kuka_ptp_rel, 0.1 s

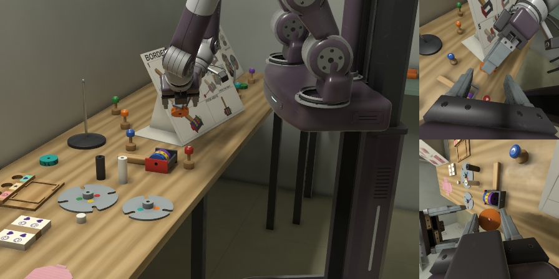R joints 4 14 43 119 116 44 -106, 392 -71 144, 39 60 -70, -6 -74 -67, 49. L joints -7 26 25 108 74 50 34, 391 -15 180, -5 -73 -68, -100 0 7, 68. Torso joints 694. Base. Camera 461 1453 643, -10 -93 -36, -100 9 2

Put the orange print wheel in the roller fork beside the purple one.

R: GRIP(45.3)
L: PTP_REL {A1 -0.89, A2 1.21, A3 0.91, A4 -1.01, A5 2.31, A6 0.25, A7 -1.83}
